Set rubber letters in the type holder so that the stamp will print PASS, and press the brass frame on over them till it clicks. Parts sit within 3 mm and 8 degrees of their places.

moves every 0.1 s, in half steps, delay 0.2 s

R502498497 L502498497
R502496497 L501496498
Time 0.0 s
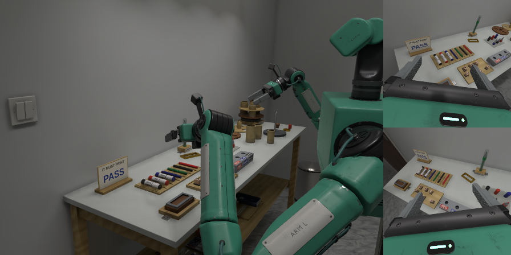C513 R570549591414551500500500600110e673593606 L497563482462539584592506538110e521602366

R501488498e500488500 L501488498e500490500
R501476498e500476500 L501478498e500480500
R502466497e500466500 L502466497e501468498
R502458497e499458502 L502458497e500462500
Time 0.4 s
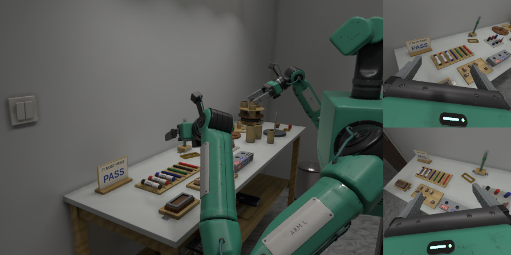C513 R570547591414551500500500600110e673591606 L497561483463539584592506538110e521600366

R502448497e498450503 L502450497e498454503
R501444498e498446506 L502444497e495452504
R501450498e499450504 L501450498e497454501
R502454497e500456500 L501456498e500458500
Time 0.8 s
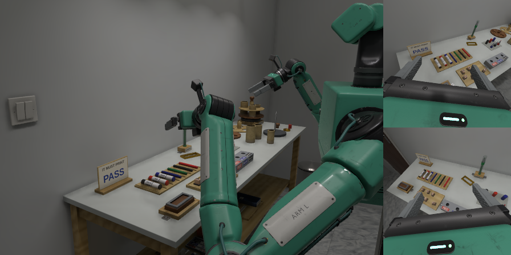C513 R570537591414551500500500600110e673581606 L497551482463539584592506538110e521591367

R502452497e500454500 L501454496e500456500
R502452497e499452502 L502452497e500456500
R502454497e501454503 L502452497e499456502
R502458497e500458500 L501456498e500460500
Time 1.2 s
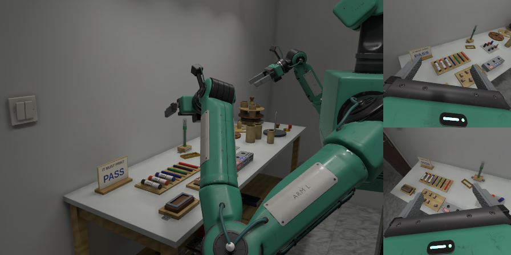C513 R570527591414551500500500600110e673571607 L497541482463539584592506538110e521581367

R501456498e500456500 L501456498e500458500
R501456498e500456500 L502458497e503460499
R502456497e500456500 L502458497e501458498
R502454497e500456500 L502456497e500458500
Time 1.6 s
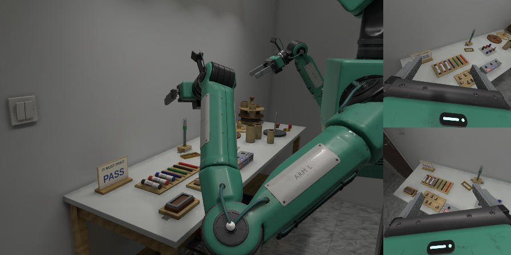C513 R570518591414551500500500600110e673562607 L497532482463539584592506538110e520572367

R502454497e500456500 L502456497e500458500
R502454497e501452503 L501454498e500456500
R502456497e502456501 L501456498e500458500
R502456497e500456500 L502456497e500460500
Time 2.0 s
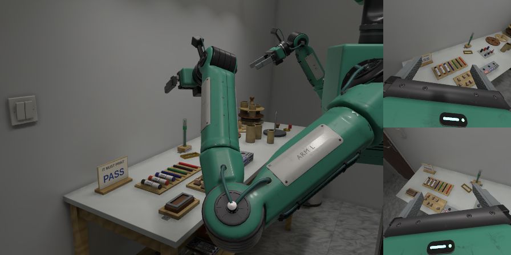C513 R570509591414551500500500600110e673553607 L497523482463539584592506538110e520563367

R502456497e500456500 L502456497e500460500
R502456497e500456500 L502458497e501460498
R502458497e500458500 L502460497e503460499
R502464497e502464497 L502464497e504462498
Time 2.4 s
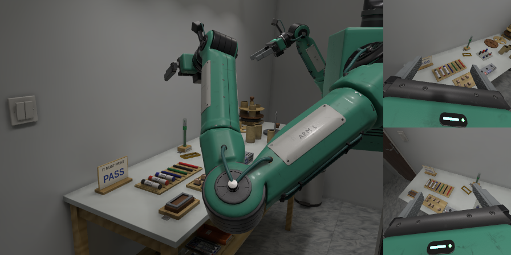C513 R570500591414551500500500600110e673544606 L497514482463539584592506538110e521554367

R501472498e503470495 L501470496e505468496
R501484498e502482497 L502484497e504482498
R502492497 L501494498
L501498498
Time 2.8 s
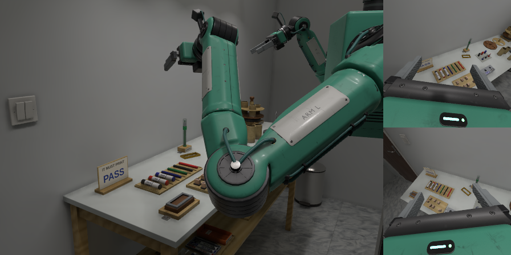C513 R570494591414551500500500600110e674538605 L497508482462539584592506538110e521547366

hold
hold
hold
hold
Re487508501
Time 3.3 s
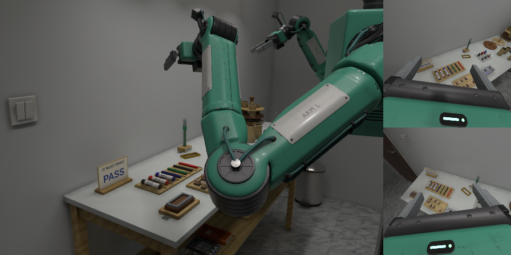C513 R570494591414551500500500600110e673538606 L497509482463539584592506538110e521547366

Re477516501
Re472518502
R496504495500500500460e476516500
R485520487500500500460
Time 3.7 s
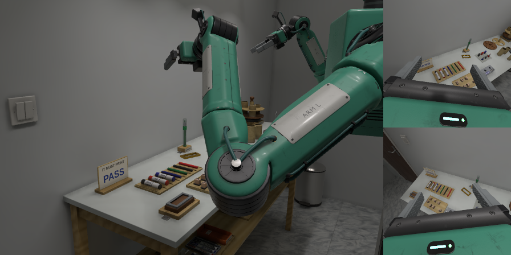C513 R570494591414551500500500600110e670541606 L497509482463539584592506538110e521547366

R473540476501498498460
R459564464502494494460
R450580456501490491462
R449592450499486487500
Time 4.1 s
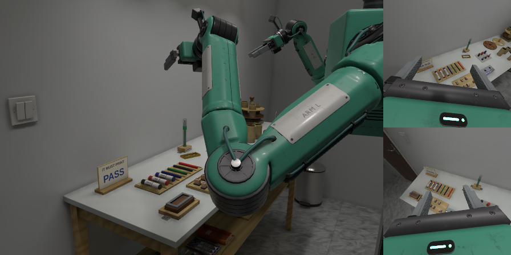C513 R564503587415553498498499600070e669544604 L497508482463539584592506538110e521547366

R454594447500484486500
R459594443501482484500
R469594440502482482500
R480592438504484483500e491462523
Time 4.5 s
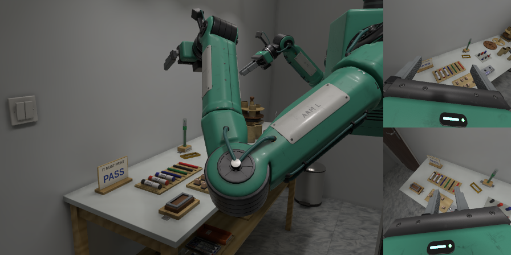C513 R553523576422561490487500599032e669541606 L497509482463540584592506538110e521547366

R494588435503484485500e490468518
R505582436502484487500e491478513
R511578437503486488500e484490509
R507584440505486486500e469506506
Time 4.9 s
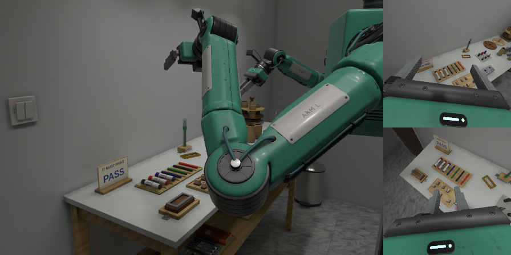C513 R549542563431570482475500597032e667535609 L497508482463539584592506538110e521547366

R498592443505484486500e457534495
R487600448506484485500
R479604449506482485500
R474604453506482485500
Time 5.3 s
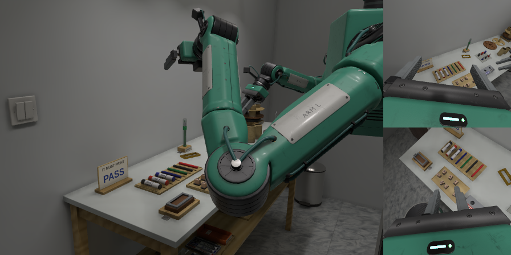C513 R548562552440577478465499594032e660542608 L497508482462539584592506538110e521547366

R472606456506482485500
R471606458507484486500
R467606460507484486500
R464602463508486488500
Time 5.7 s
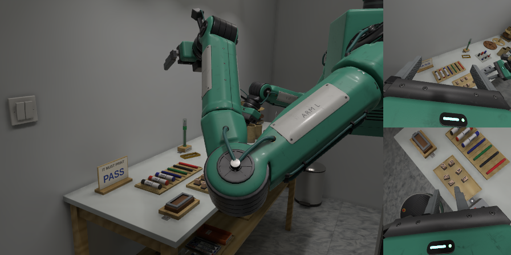C513 R542585543453584475453500588032e648558600 L497508482463540584592506538110e521547366

R464596468507488490500
R471578475505492493500
R478558483
R486536488
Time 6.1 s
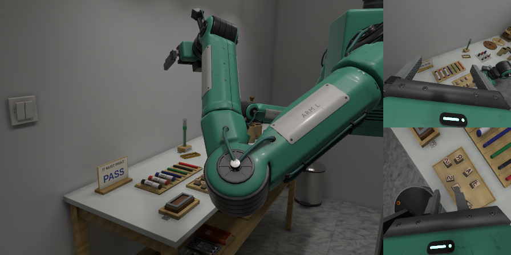C513 R534605536462589475445500584032e638568592 L497509482463539584592506538110e521547366

R493522493
hold
R501500498
hold
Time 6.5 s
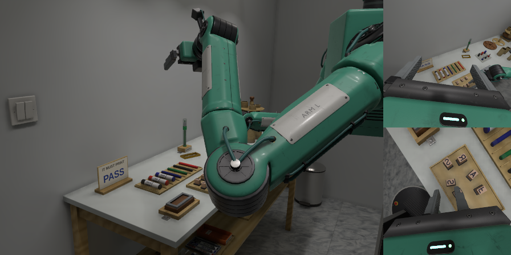C513 R531611534462589475445500584032e636571589 L497508482463539584592506538110e521547366

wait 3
R503496499
hold
hold
R491514499
R478530500
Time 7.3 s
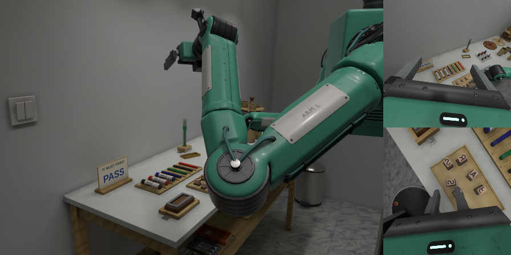C513 R531611534462589475445500584032e636571589 L497508482463539584592506538110e521547366

R473538496
R477536494
R486530493
R492522494
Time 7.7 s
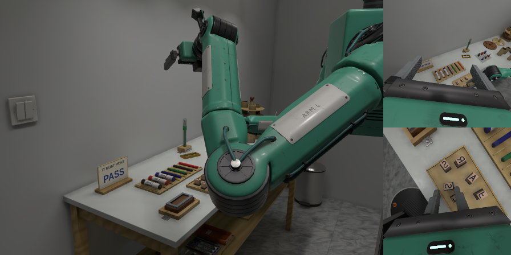C513 R527617534462589475445500584032e633574586 L497509482463539584592506538110e521547366

R496514495
R498510496
hold
R501500498
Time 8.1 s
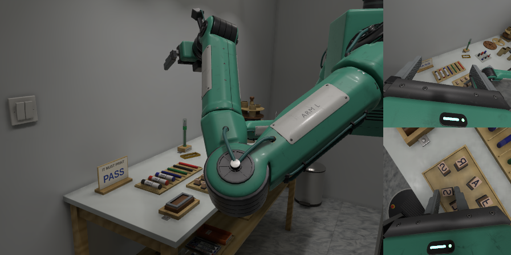C513 R525622533462589475445500584032e632575584 L497508482463539584592506538110e521547366

R501498498500500500486
hold
hold
hold
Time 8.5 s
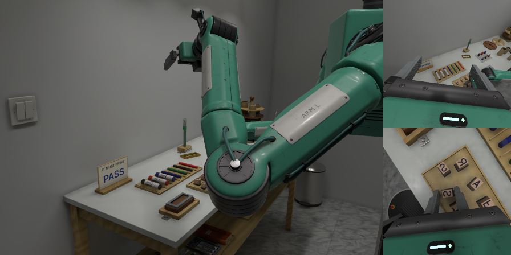C513 R525622533462589475445500584021e632575584 L497508482463539584592506538110e521547366

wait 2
R503480499500500500495
R503460499
R498446496
R492442490500498500500
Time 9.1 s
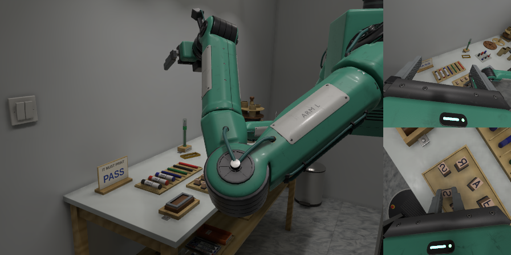C513 R525620533462589475445500584020e631574585 L497508482463539584592506538110e521547366

R484448477500494500500
R476456464500490500500
R465466452500486500500
R458474442500484500500
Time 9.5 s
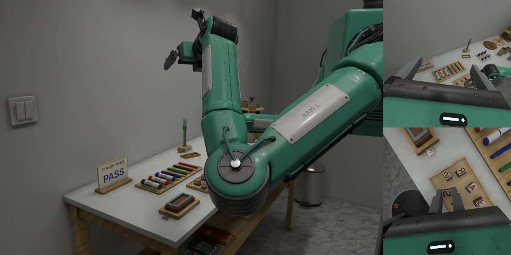C513 R522609529463589474443500582020e624574585 L497508482463539584592506538110e521547366

R449484429500482500500
R441492416500480500500
R436496410502476501500e406508435
R432498405501476503500e408502429
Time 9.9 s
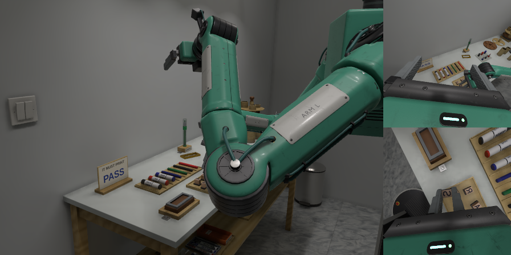C513 R512605516467589470433500575020e608575577 L497508482463539584592506538110e521547366

R432500405499476502500e411494429
R436504410500476500500e414488431
R443510420500480500500
R453516434499486502500
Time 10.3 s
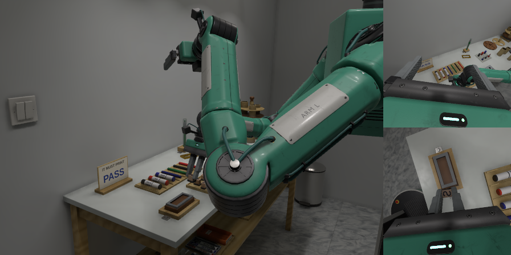C513 R497605496472589464421500561020e589574562 L497508482463539584592506538110e521547366

R469522457
R483528476
R494524491
R501518498
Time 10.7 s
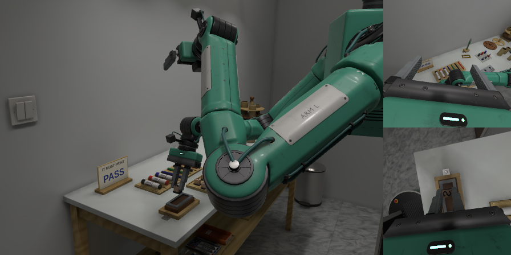C513 R488609484476589462416500554020e581573553 L497509482463539584592506538110e521547366

R503512502
R503508502
hold
hold
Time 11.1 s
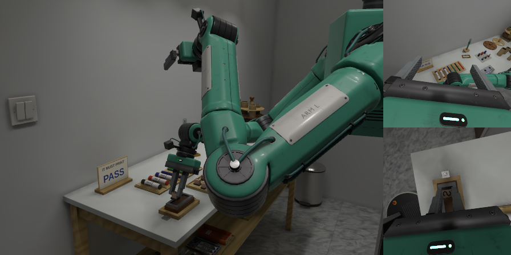C513 R487613483475589462416500554020e581574552 L497508482463539584592506538110e521547366

hold
hold
hold
R503498502
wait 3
R503500499500498500500
R501502498
R501502496
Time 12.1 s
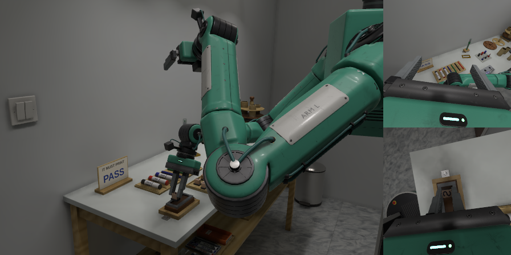C513 R487614483476589462416500554020e581574552 L497508482463539584592506538110e521547366

R501502496
R501502496
R501502498
R501502498
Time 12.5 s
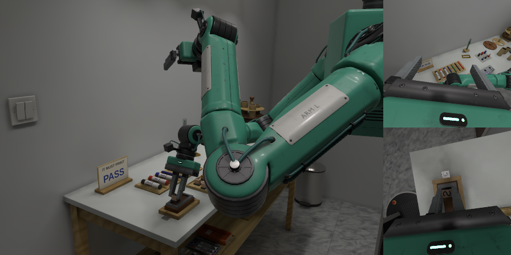C513 R487615482476589462416500554020e581574551 L497508482463539584592506538110e521547366

R502504501
R502504501
R503504502
R503504499
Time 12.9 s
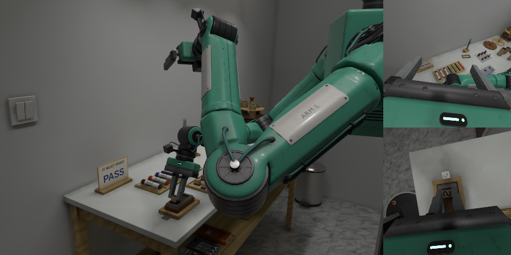C513 R487616482476589462416500554020e581574551 L497508482463539584592506538110e521547366

R501506498
R501504498
R503502499
hold
